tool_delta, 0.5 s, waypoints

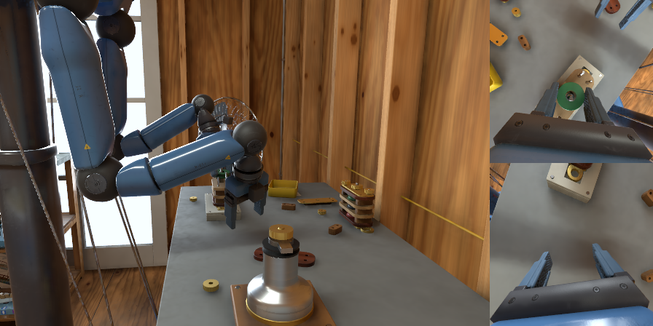R 1 305 852, -4 92 39, 79 -20 58, 78. L -70 244 1087, 30 87 -39, -80 0 -60, 48. Base. Camera 1227, 0 20 98, 100 0 0

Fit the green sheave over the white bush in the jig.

R500500500 L495500504500501500486 B500500500
